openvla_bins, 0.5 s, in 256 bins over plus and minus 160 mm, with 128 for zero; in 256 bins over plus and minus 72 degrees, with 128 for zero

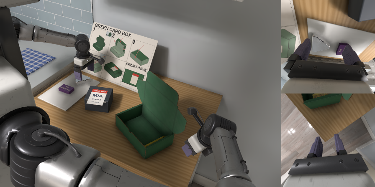R 178 190 859, -30 50 81, 81 -31 49, 36. L -298 -111 1310, -7 79 61, -45 53 -72, 94. Base. Camera 838, 7 -79 -62

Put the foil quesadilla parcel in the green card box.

128 128 128 128 128 128 99 108 116 153 128 129 129 254 128 128 128
